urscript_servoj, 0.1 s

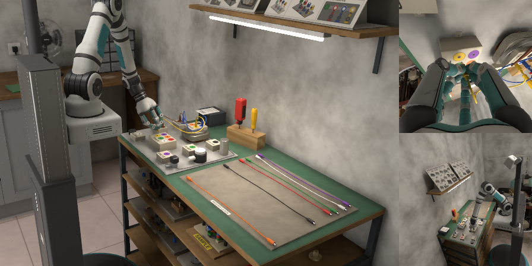R joints -41 31 127 -57 38 143, 445 165 102, 32 -40 -86, 53 -67 51, 6, tips 0 -13 142, 10 -3 146, 6 8 144, -6 8 145, -10 -3 146. Torso joints 750. Base. Camera -353 -1459 817, 50 78 -38, 85 -53 2
servoj([-0.7140, 0.5396, 2.2224, -0.9957, 0.6559, 2.5011])
rq_move(246)
set_thumb([0.000, -0.013, 0.142])
set_index([0.010, -0.003, 0.146])
set_middle([0.006, 0.008, 0.144])
set_ring([-0.006, 0.008, 0.145])
set_little([-0.010, -0.003, 0.146])
set_torso([0.750])
set_base([0.000, 0.000, 0.0000])

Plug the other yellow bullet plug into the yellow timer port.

rq_move(208)
set_thumb([0.000, 0.005, 0.130])
set_index([-0.032, 0.011, 0.098])
set_middle([-0.019, -0.024, 0.104])
set_ring([0.021, -0.025, 0.101])
set_little([0.033, 0.013, 0.095])
